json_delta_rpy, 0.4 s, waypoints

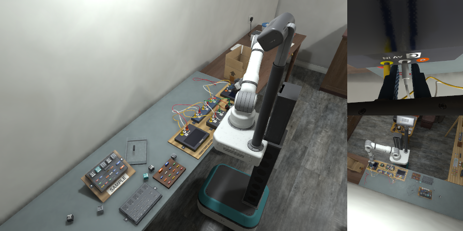R 312 -491 63, 76 -8 -65, 12 99 1, 18. Base. Camera -178 1125 1279, 40 -61 -68, -85 -52 -4

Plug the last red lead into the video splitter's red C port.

{"arm": {"position": {"x": -27.2, "y": 2.4, "z": 33.2}, "rotation": {"roll": -2.7, "pitch": 2.5, "yaw": 0.4}}, "base": {"forward": 0.1, "left": 0.0, "turn_left": 0.0}}
